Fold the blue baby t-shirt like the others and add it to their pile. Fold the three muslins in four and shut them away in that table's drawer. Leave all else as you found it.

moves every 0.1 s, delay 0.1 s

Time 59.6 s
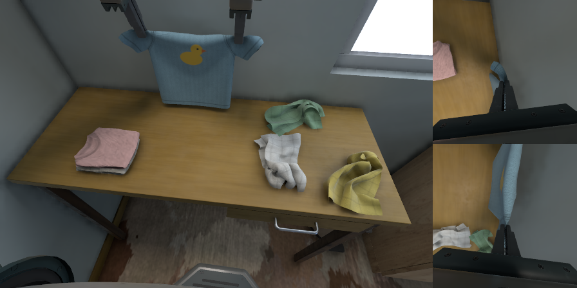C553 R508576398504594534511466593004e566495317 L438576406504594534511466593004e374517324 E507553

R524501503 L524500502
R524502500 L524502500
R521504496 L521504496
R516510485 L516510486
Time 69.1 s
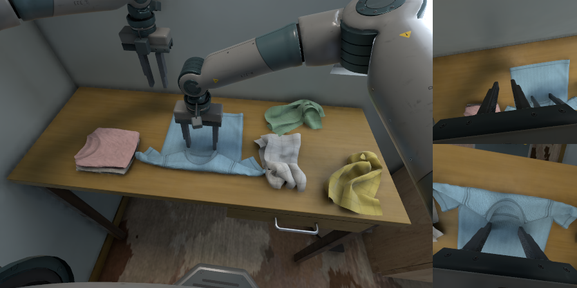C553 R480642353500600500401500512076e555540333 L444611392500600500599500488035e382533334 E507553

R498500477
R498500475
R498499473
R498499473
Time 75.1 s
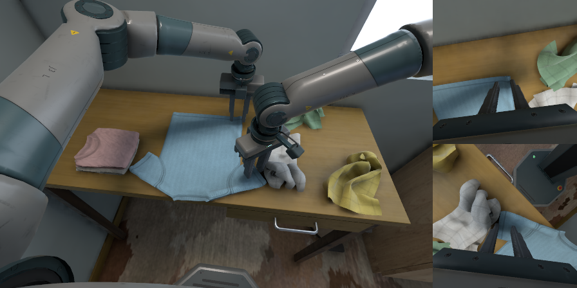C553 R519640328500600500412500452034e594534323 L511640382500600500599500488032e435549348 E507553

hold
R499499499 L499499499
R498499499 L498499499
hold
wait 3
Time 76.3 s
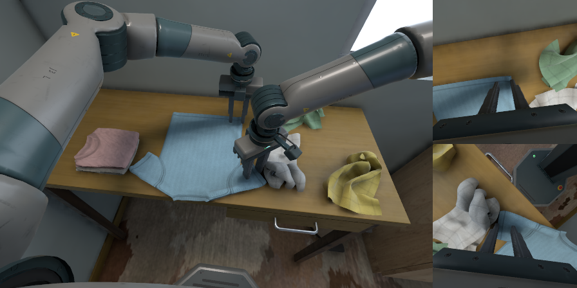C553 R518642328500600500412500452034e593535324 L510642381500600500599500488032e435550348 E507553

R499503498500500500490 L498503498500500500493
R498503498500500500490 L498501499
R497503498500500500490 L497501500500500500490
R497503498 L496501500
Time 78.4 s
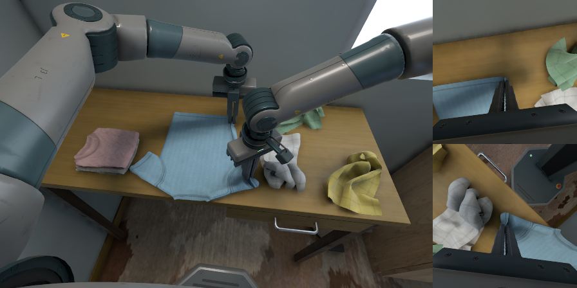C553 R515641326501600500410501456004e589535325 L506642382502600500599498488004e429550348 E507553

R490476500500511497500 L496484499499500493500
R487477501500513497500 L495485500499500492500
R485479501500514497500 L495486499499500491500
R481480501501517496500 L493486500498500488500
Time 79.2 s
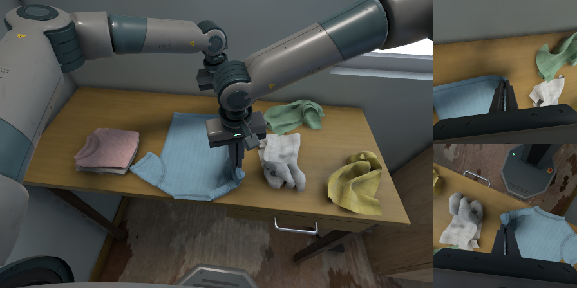C553 R504628327509600499401509488004e575524328 L502633382525597497596475489004e411550346 E507553

R470493502502521495500e458493504 L491494500498500483500
R471498503503522495500 L491497500498500483500e466521488
R472502503504522495500 L492500500498500483500
R473507502504522495500 L492502500498500483500
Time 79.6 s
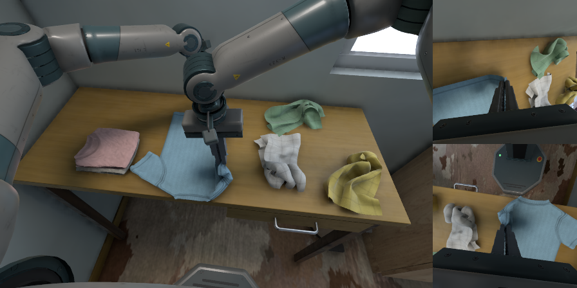C553 R494625328515599498402515514004e560521329 L499631382544590495589456490004e398556342 E507553

R474510502504521496500 L493503499498500483500
R476512501504520496500 L495504500498500484500
R479513502504520496500 L497505500499500484500
R482514501504518496500 L499505499499499486500
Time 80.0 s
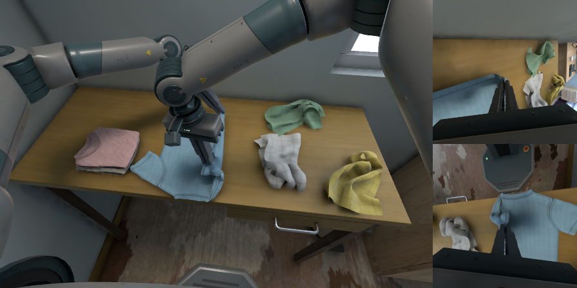C553 R485628329521598498410520539004e547523330 L497632383560579492579439491004e388565337 E507553

R485515501504517497500 L500506499499499488500
R487516500503514498500 L500506499499500491500
R490515500503512498500 L501506499499500492500
R493513500503510499500 L501505499500500493500
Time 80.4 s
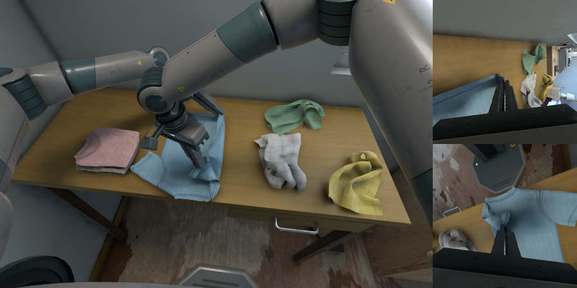C553 R479633330525597497421522557004e537527330 L496634383571569492569428492004e384574334 E507553

R496510500502508499500 L501505499500500495500
hold
R500502499501502500500
hold
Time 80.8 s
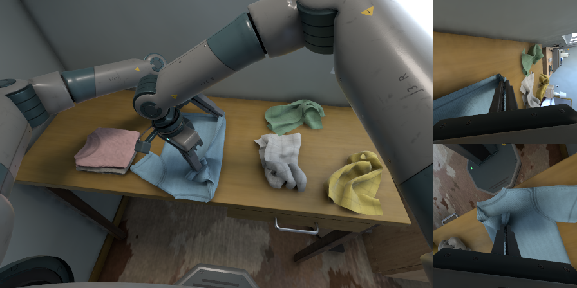C553 R477637330526597497428522565004e533529330 L496636383576565491564424492004e383578332 E507553

hold
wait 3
L501499498
R502499499 L502499498
hold
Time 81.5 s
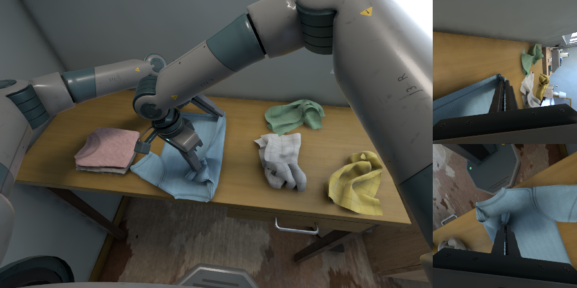C553 R477637330526597497428521566004e533529330 L496636383576564491564424492004e383579332 E507553

hold
hold
hold
R498500498499499498500
R496500497499498496500
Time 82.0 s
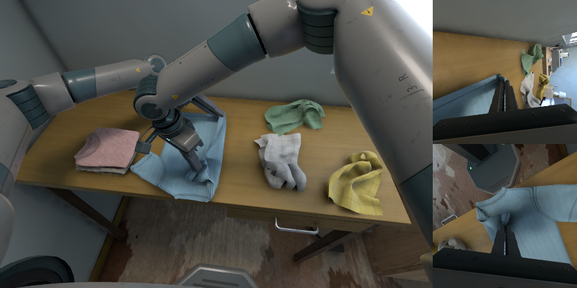C553 R477637330526597497428521566004e534529330 L497636383576564491564424492004e383579332 E507553

R494501496498497494500
R494501496498497492500e479514498
R493501495498497492500e477519498
R493501495498496492500e479521498
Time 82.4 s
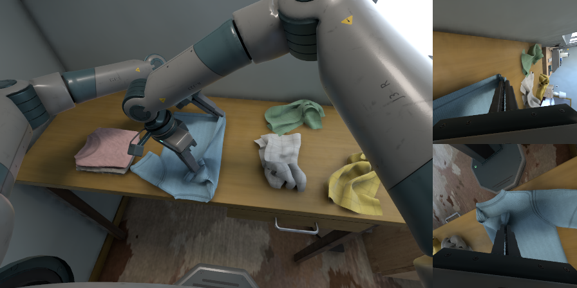C553 R475638329533594496428528563004e528532329 L497636383576564491564424492004e383579332 E507553

R494500495498496493500e479518497 L501499499
R495500496498497494500e482516497
R496499497499498496500e488512498
R498499498e493508499
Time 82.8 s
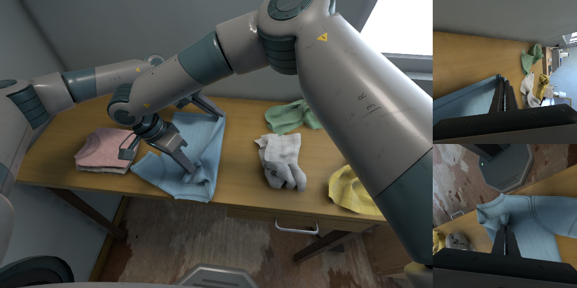C553 R473638328541591495428536559004e521537328 L497636383576564491564424492004e383578332 E507553

R500499498e497505500
Re498503500
hold
hold
R501499505503507500500e503509502 L500499499500500499500
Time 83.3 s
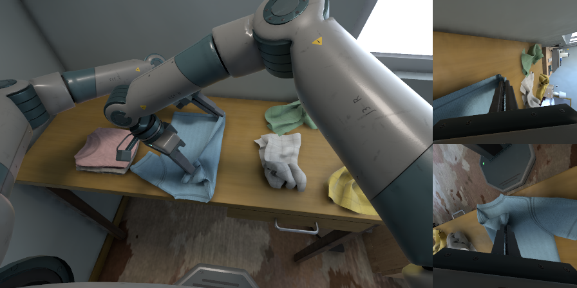C553 R472638328542591495428537559004e520538328 L497636383576564491564424492004e383579332 E507553

R502499511506513499500e508517504 L499500499500500498500
R503500515509518499500 L498500499499499497500
R503499515509518499500 L498500500
R503499510507513499500 L499500499500500498500
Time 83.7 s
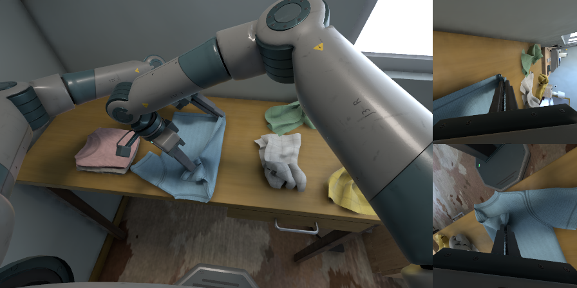C553 R473639331542591495436534569004e522542329 L496637383577563491563422493004e383580331 E507553

R502499505
hold
R501499500
hold
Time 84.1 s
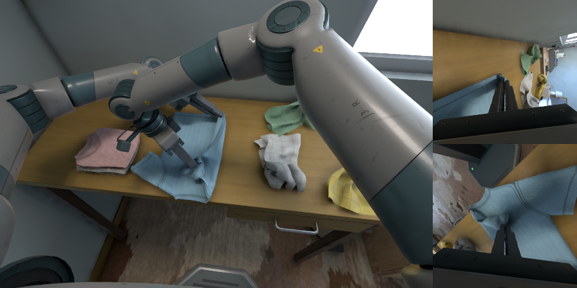C553 R473639334542590496444530577004e522543329 L496637383578562491561421493004e382581331 E507553

hold
R501498499500500500518 L500498499500500500518
R501497499 L501497499
R501496499 L501496499
R500496499500500501500 L499495499500500501503
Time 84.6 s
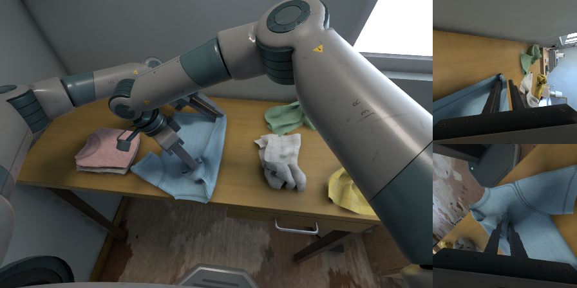C553 R473639334543590496444530577022e522542329 L496637383578562491561421493022e382581330 E507553

R499493499499498502500 L491493500500500504500
R497490499498495503504 L482490501501500507503
R495485499497492505500 L473486502502500512500
R493482499497490506500 L468482502502500515500
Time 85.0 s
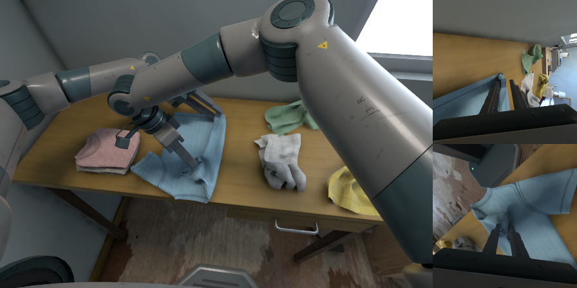C553 R472636334541591496441530575026e523541329 L492635383575566491565424492028e381578331 E507553

R492479499497489508500 L465478503502500517500e493461505
R491477499497490510504 L466477503502500518500e495459505
R491475498498492512500 L468477504502500519500
R492474496500494513500 L471476504502500519503
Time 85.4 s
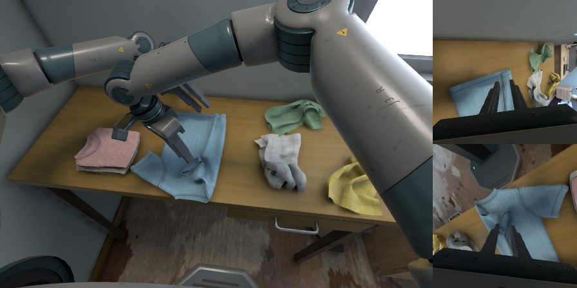C553 R469629334532595497430526566030e527537330 L480627385561579493578439491028e377565331 E507553

R492473494501495514500 L474475504502500519500
R492473491500495514500 L477475504502500518500
R492476491500496513500 L483477503502500516500
R494480492500497510503 L488481502501500513500
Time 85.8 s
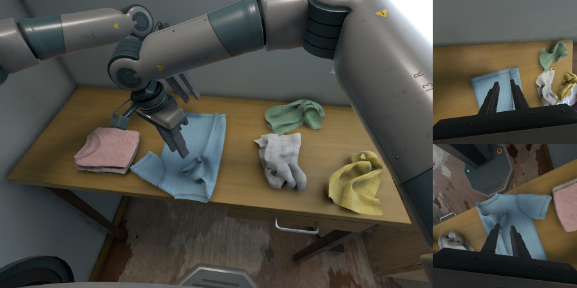C553 R466620332516599499422514561030e536532331 L471619386543590496590457490031e378553333 E507553

R496487495500498506500 L494488501
L497493500500500504500
hold
hold
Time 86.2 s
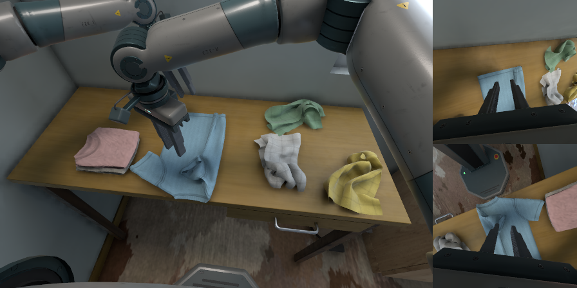C553 R465616331509600499420508559033e541530331 L468615387534594496593465489031e380547334 E507553

L501499499
R502499498
hold
hold
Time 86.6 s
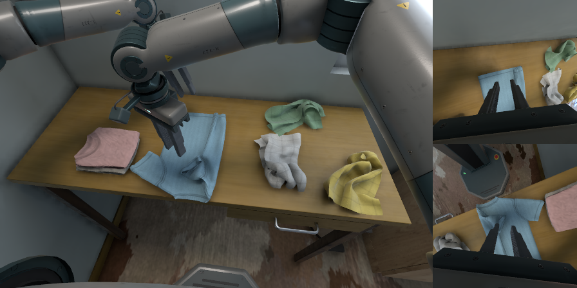C553 R465616331509600499420508559033e541530331 L468615387534594496593466489031e381547334 E507553

hold
R505506499500502502503 L497500499501500503500
R510513499501504503508 L493501499501500506500
R515522499501506504500 L489504499501500510500
R516527499501507504506 L487508499501500512500
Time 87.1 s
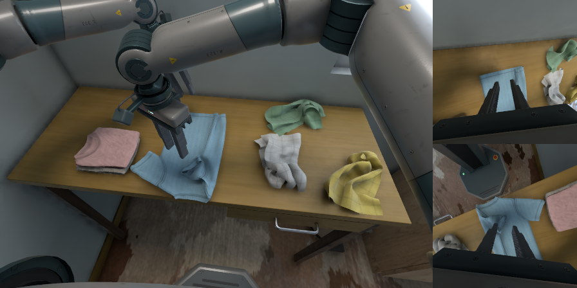C553 R466618331508600499421507561041e544531331 L467616387532595497594468489031e381546335 E507553

R514531499501507505500e521519504 L485511499502500513500
R511532498501507505500e516519503 L484513499502500514500
R507533499501506504500 L484516499502500514500
R504533498 L485519498501500514500
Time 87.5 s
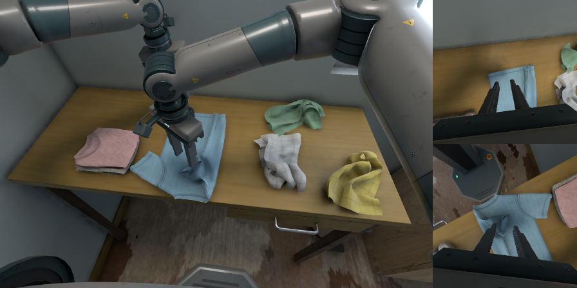C553 R470628331502600500426502567047e550536333 L462620387518598498598482489031e384544336 E507553

R502530499500502501500 L487520498501500512500
R501525500 L489518499501500510500
R498516502 L493512499501500507500
R495508504
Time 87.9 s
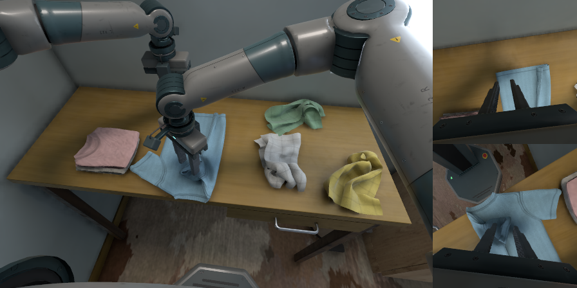C553 R471639331501600500429501570047e551543333 L457626387503600499599497489031e387544338 E507553

R492502507
R490500510
R488499511
R488499512
